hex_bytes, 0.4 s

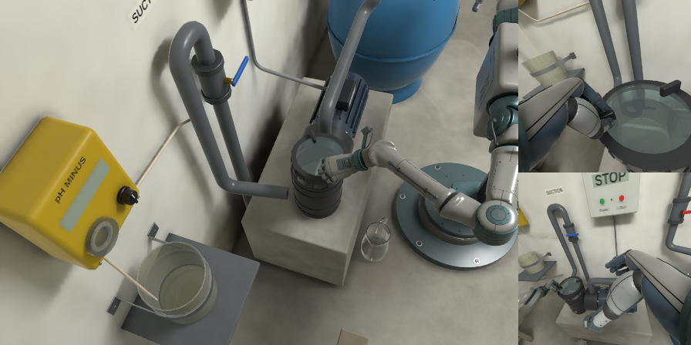R 452 863 1048, -41 68 -60, -85 -6 52, 93, tips 15 -10 122, 21 103 119, 4 105 123, -13 105 119, -28 101 98. L 71 1222 737, -27 91 31, 95 21 23, 6, tips 14 -34 122, 21 -56 121, 4 -54 124, -13 -55 120, -27 -53 107. Camera 1975, -10 85 52, 99 12 0

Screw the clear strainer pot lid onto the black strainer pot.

8008008008008008000008008008008008008008008008008008008008008008008087EB858800800800FFD800800800800800800800800800800800800800800800
